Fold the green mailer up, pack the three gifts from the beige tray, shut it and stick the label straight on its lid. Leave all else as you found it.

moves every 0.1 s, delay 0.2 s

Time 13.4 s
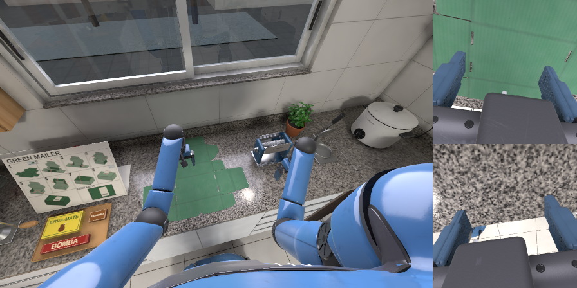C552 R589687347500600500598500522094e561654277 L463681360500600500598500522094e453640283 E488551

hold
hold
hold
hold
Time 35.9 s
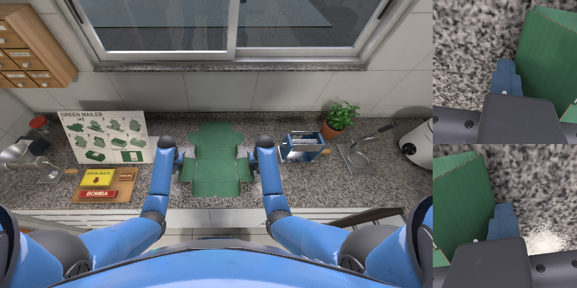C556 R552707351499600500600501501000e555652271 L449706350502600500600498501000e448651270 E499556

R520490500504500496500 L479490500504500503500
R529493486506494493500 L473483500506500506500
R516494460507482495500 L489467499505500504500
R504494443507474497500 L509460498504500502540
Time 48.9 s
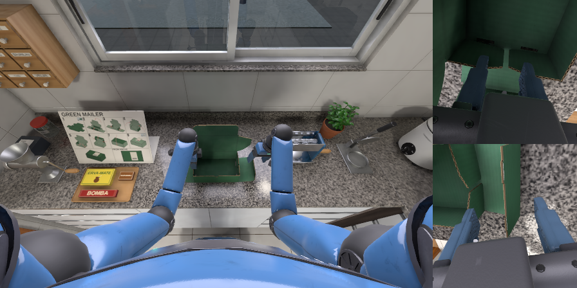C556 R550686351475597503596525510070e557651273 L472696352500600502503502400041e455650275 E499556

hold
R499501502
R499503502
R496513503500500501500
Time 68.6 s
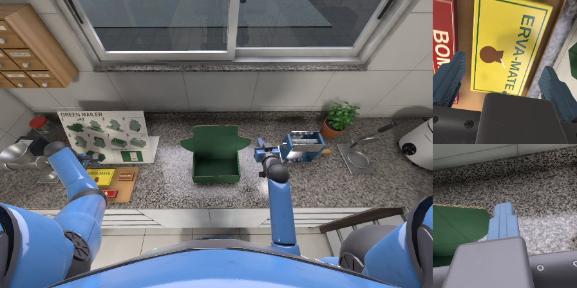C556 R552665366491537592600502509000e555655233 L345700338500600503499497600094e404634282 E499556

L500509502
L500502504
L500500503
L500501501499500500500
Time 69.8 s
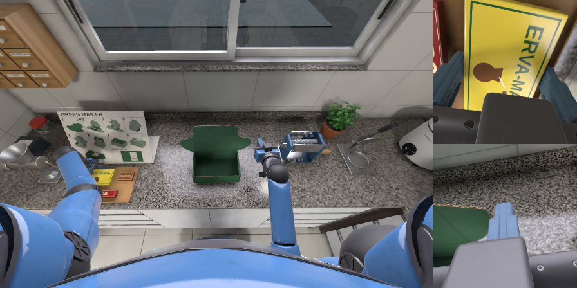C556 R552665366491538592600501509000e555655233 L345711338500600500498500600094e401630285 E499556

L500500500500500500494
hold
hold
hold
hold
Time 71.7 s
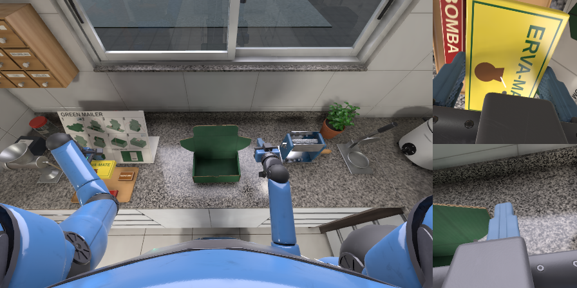C556 R552664366491537592600501509000e555655233 L356688338500600502498498600090e414640280 E499556

L563499505
L563499505502500500500
L563498505
L563498505501500499500
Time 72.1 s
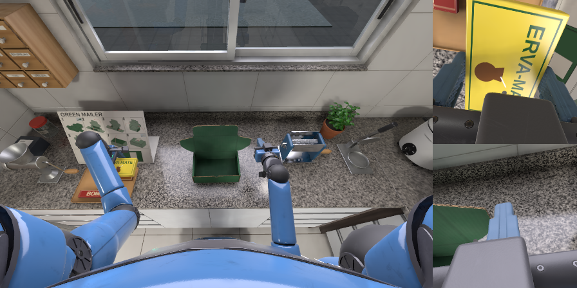C556 R552665366491538592600501509000e555655233 L387687341500600504497496600090e428648273 E499556

L563499506501499499500
L563499505
L563499505501500499500
L563499505
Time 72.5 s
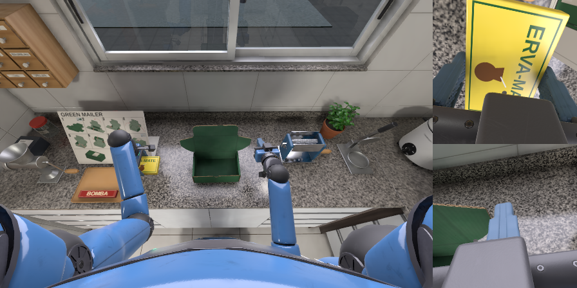C556 R552665366491537592600501509000e555655233 L415687344499600506497494600090e439652268 E499556

L563499505501500500500
L564500504
L563500504
L563500505
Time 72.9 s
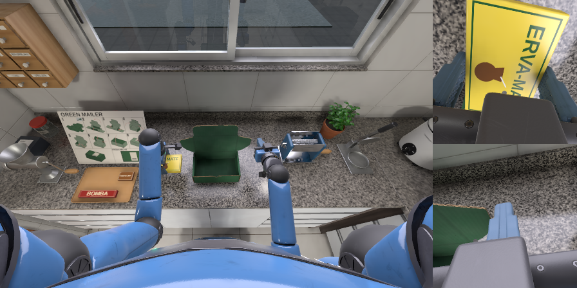C556 R552665366491537592600501509000e555655233 L442686346499600507497493600090e447652266 E499556

L564500505
L564499505
L564499505
L563499505500499499500
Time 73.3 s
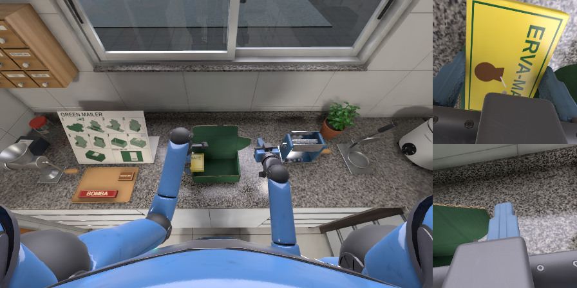C556 R552665366491537592600501509000e555655233 L470687348499600507497493600090e454651269 E499556

L559499504
L537499503
L513499501
hold
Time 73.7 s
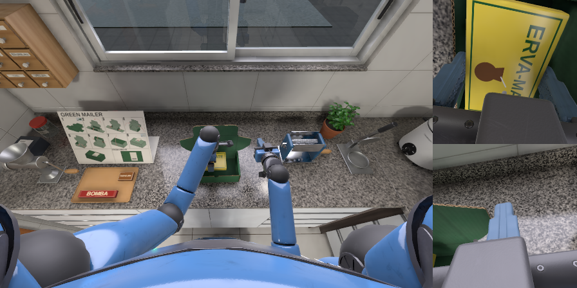C556 R552665366491538592600501509000e555655233 L497687350499600507496493600090e464648276 E499556

hold
hold
hold
L501517500499500500500
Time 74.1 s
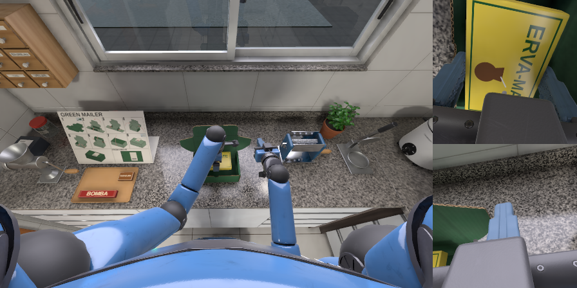C556 R552665366491537592600501509000e555655233 L500687350500600507496493600090e465647277 E499556

L501535501498500500500
L500544501496500500500
L499544501495500499500
L499533501
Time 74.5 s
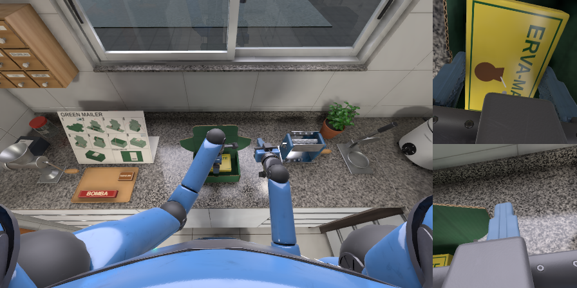C556 R552665366491537592600502509000e555655233 L500695351499600505496495600090e465647277 E499556

L499520500
L500509499500500500500
hold
hold
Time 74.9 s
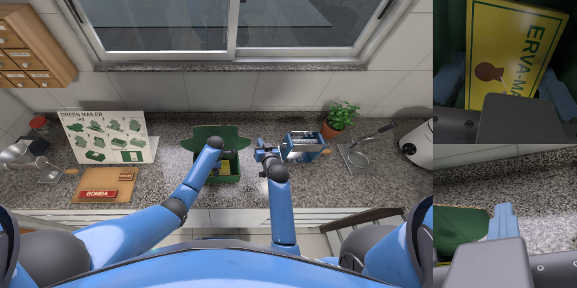C556 R552665366491538592600501509000e555655233 L500710351500600500496500600090e465646279 E499556

hold
L500500500500500500510
hold
hold
hold
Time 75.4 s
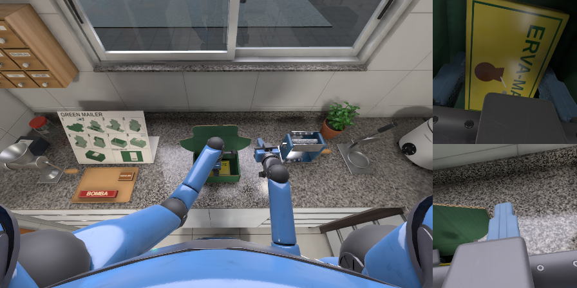C556 R552665366491537592600502509000e555655233 L500711351500600500496500600090e465646279 E499556

hold
hold
L500495500
L500473499503500500500
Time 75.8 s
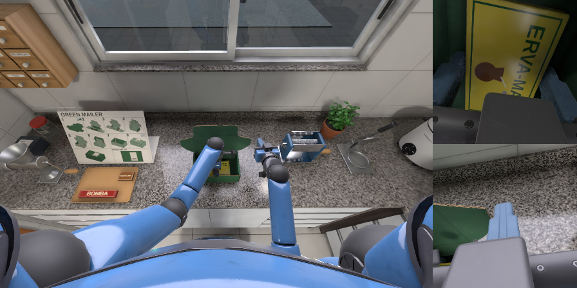C556 R552665366491537592600502509000e555655233 L500711351500600500496500600094e465646279 E499556

L498451498505500500494
L490447497505500501500
L479455496505500501500
L461474495
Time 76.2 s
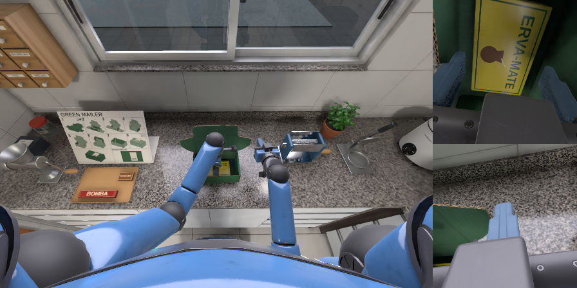C556 R552665366491538592600502509000e555655233 L500700350501600504496496600094e464647276 E499556

L445491496
L438498496500501500494
L437499496
L438499495500500501494
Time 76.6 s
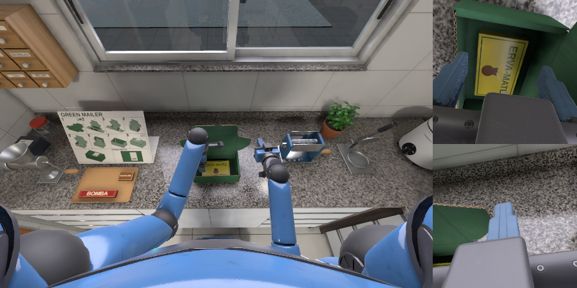C556 R552665366491537592600502509000e555655233 L481687349500600509496491600082e458650271 E499556

L439499494
L439500495500501501494
L438501495499501501500
L438501495
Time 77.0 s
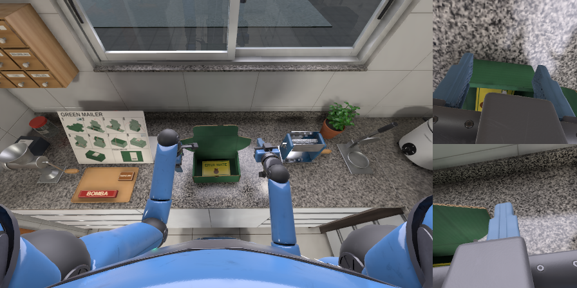C556 R552665366491537592600502509000e555655233 L457686347500600510497490599076e450653265 E499556

L438502495498500501500
L438503495497500501500
L438503494497500501500
L438503494497500500497
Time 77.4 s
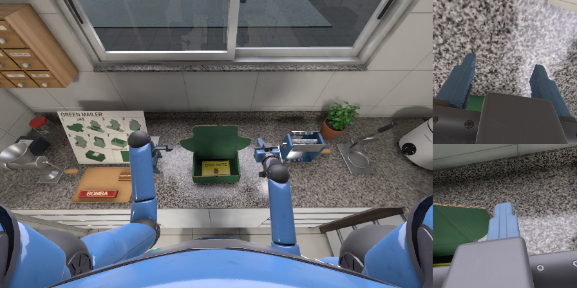C556 R552665366491537592600502509000e555655233 L426687344500600507498493600070e443653265 E499556

L438503494497501500497
L438504494497501501500
L440508495497500501500
L452522496
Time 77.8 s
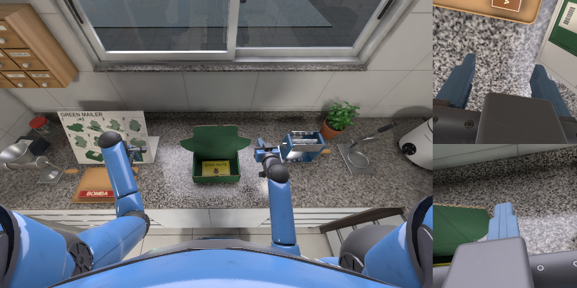C556 R552665366491537592600502509000e555655233 L399689342501600503498497600070e435650270 E499556

L468534496499500501500
L484525497
L495508499
hold
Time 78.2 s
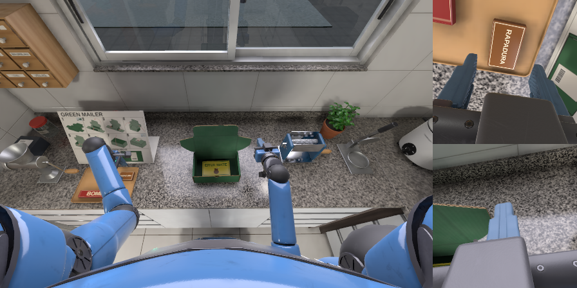C556 R552665366491538592600501509000e555655233 L381699340501600500498500600067e427647274 E499556

hold
L500518500
L500534501499500500500
L500531500
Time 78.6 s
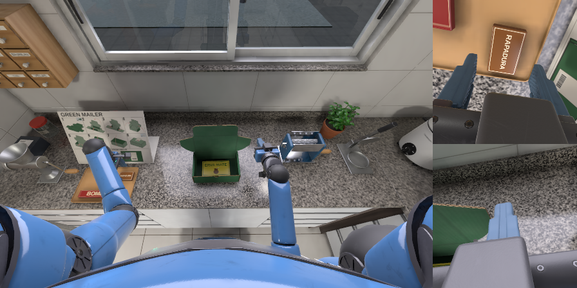C556 R552665366491537592600502509000e555655233 L380700340500600501498499600067e426647274 E499556

L500519500500500500494
L500509500
hold
hold
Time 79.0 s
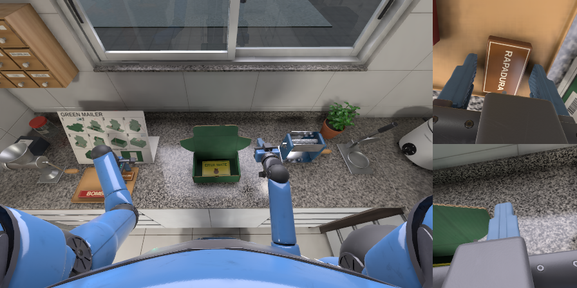C556 R552665366491538592600501509000e555655233 L381713340500600499498501600067e426647274 E499556

hold
L500500500500500500494
hold
L500500500500500500494
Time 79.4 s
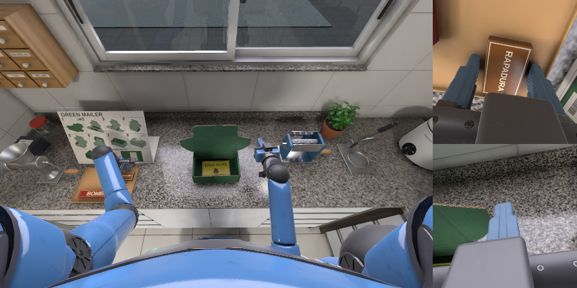C556 R552665366491537592600502509000e555655233 L380712340500600500498500600061e425647275 E499556

hold
L500499499500500500494
hold
L500500500
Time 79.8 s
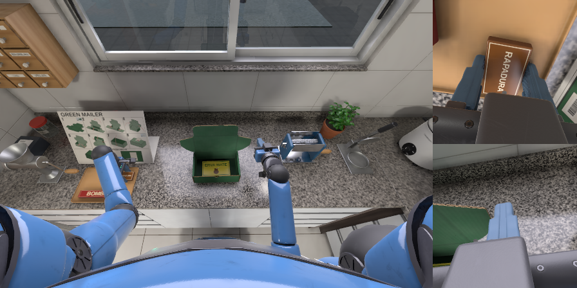C556 R552665366491537592600501509000e555655233 L381713340500600500498500600049e426647274 E499556

L500497500
L500484500500500500494
L501470500
L504457501
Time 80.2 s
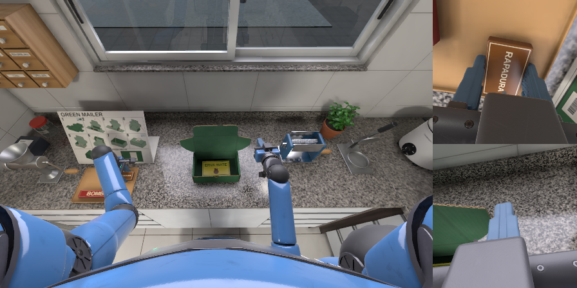C556 R552665366491537592600501509000e555655233 L381711340500600500498500600047e426647274 E499556

L510450501500500500500
L529461502501500500500
L548479504501500500500
L557491505501500500500
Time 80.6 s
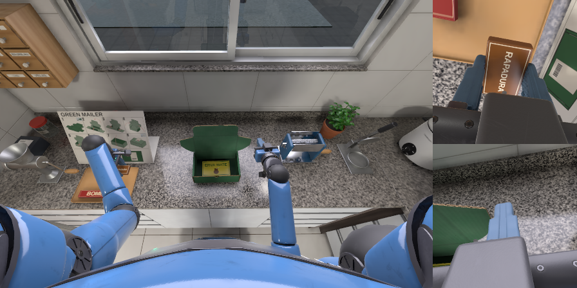C556 R552665366491537592600501509000e555655233 L384692340500600501498499600047e427647274 E499556

L560497505502500499500
L561499505502499499500
L560499505502499499500
L559500505502500499500
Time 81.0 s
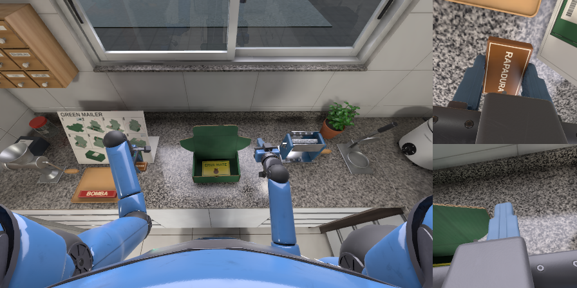C556 R552665366491537592600502509000e555655233 L409688343499600503498497600047e436651269 E499556

L559500505
L560500505501500499500
L560501504
L560501504501499500500
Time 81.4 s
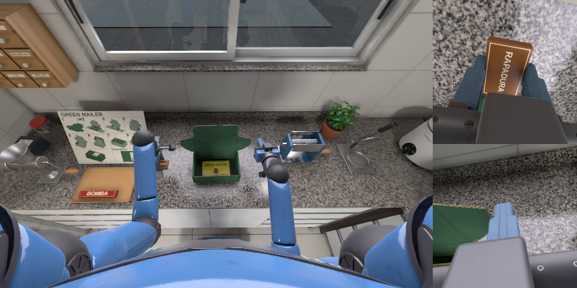C556 R552665366491537592600501509000e555655233 L435688345499600506498494600047e444652266 E499556

L560500505
L560501505
L560501505
L560501505
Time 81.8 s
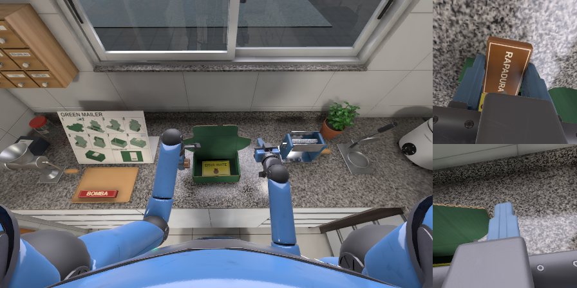C556 R552665366491537592600501509000e555655233 L462688347499600506497493600047e450652267 E499556

L560501505
L560501504
L556500504
L534500502
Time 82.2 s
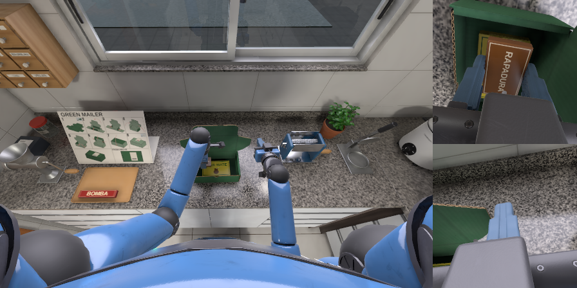C556 R552665366491537592600501509000e555655233 L488689349499600506497494600047e459650273 E499556

L512500501
hold
hold
hold
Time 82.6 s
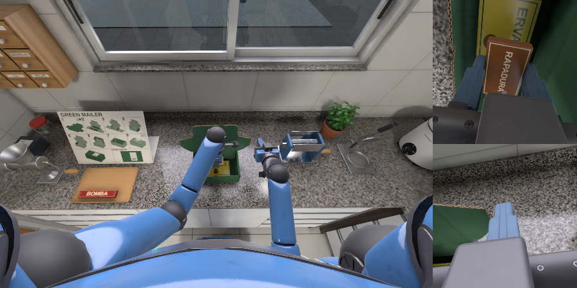C556 R551665366491537592600502509000e555655233 L500689350499600507497493600047e465647277 E499556

hold
L500514500499500500500
L500529501497500500500
L500535501496500499500
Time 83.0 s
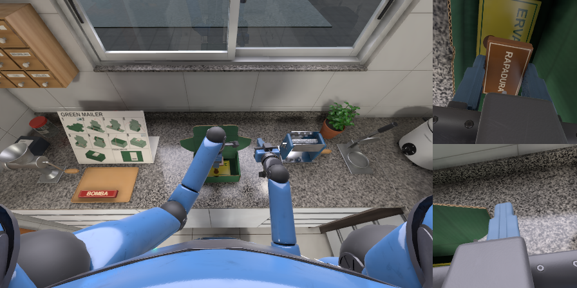C556 R552665366491537592600501509000e555655233 L501690351500600506497494600047e465647277 E499556

L500533501496500499500
L499525500497500500500
L499515500
L500506500
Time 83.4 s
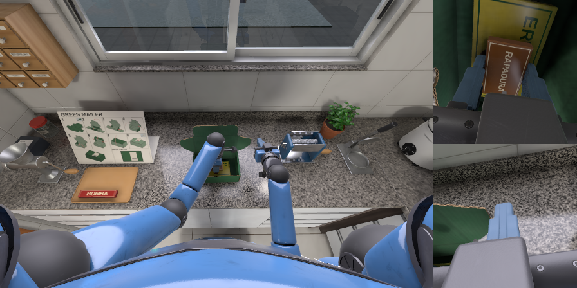C556 R552665366491537592600502509000e555655233 L501703351500600501497499600047e465646279 E499556

hold
hold
hold
L500500500500500500513
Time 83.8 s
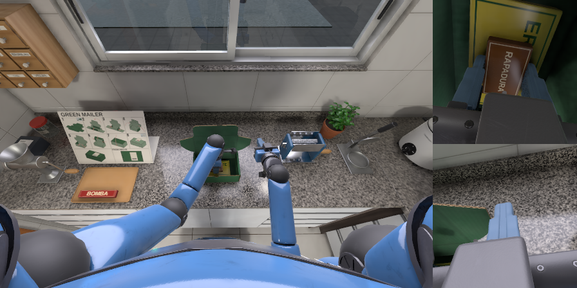C556 R552665366491537592600502509000e555655233 L500707351500600500497500600047e465646279 E499556

hold
hold
hold
L500500500
hold
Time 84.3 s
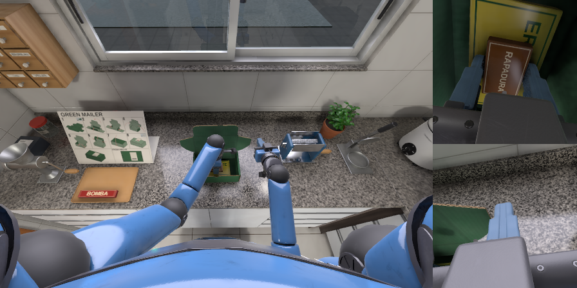C556 R552665366491537592600502509000e555655233 L500707351500600500497500600058e465646279 E499556

L500496500
L500473499503500500500
L497452498507500500496
L483454494507500501500
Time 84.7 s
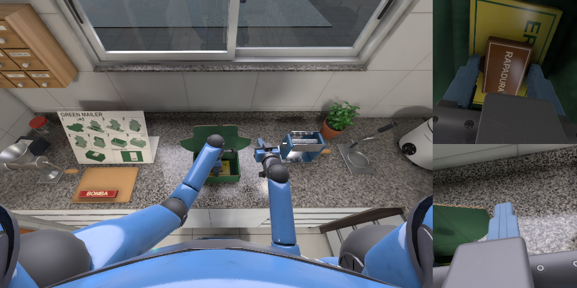C556 R552665366491537592600502509000e555655233 L500707351500600500497500600060e465646279 E499556

L466468490504500501500
L452483488502500500500
R499500500 L443495488502500501500
L439500487
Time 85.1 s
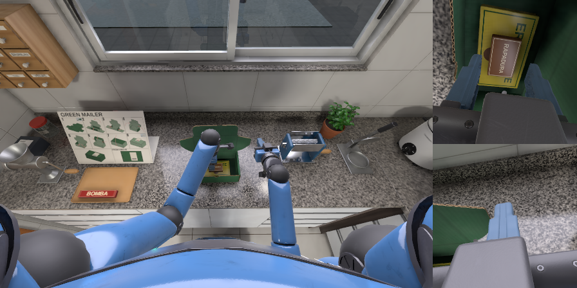C556 R552665366491537592600502509000e555655233 L493689349500600509497491600056e461649273 E499556

L439499486501500501500
L439499486
L439499486501500501500
L440499486
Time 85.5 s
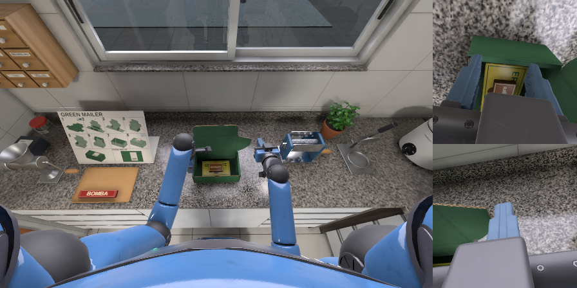C556 R552665366491537592600501509000e555655233 L467687343499599512497488599056e452653262 E499556

L439500486501500502500
L439500487
L440501486499501501500
L440501486
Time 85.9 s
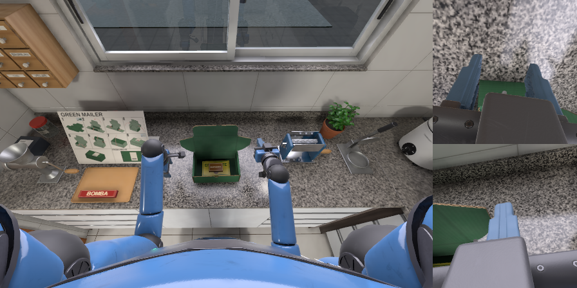C556 R552665366491537592600502509000e555655233 L440686337499599513497487599056e447655254 E499556

L439501486498500501500
L439502486497500501500
L439502486496500500500
L439502486496500500500
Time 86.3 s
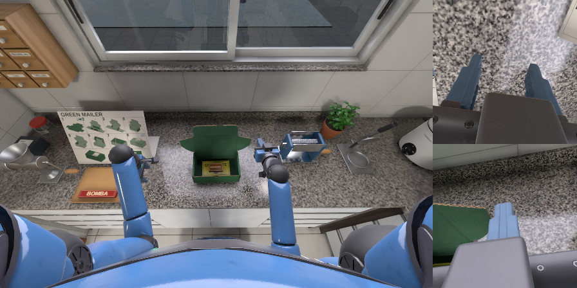C556 R552665366491537592600502509000e555655233 L414687331499599512498488599056e443655254 E499556

L439503486496500500500
L440503485496500500500
L440502485496500501500
L439502485497500501500
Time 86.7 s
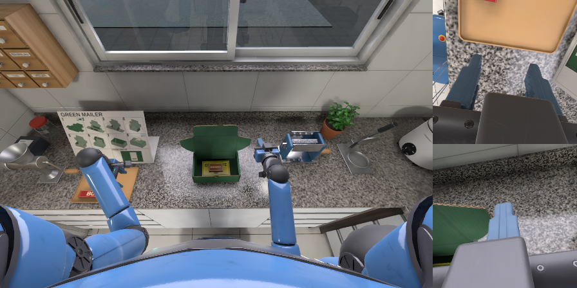C556 R552665366491537592600502509000e555655233 L391688325500600507498493600056e434653260 E499556

L442506486497500500500
L453521489497500500500
L468534492
L484525495499500501500
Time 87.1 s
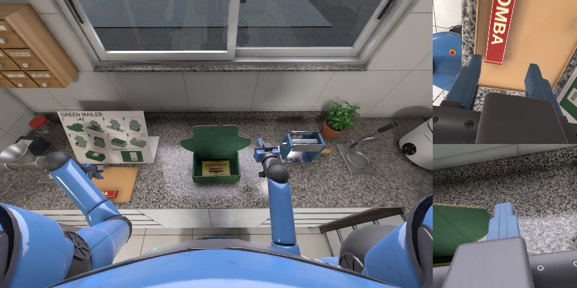C556 R552665366491537592600502509000e555655233 L361690318500600502498498600056e420648266 E499556

L495508498
hold
hold
L500518499
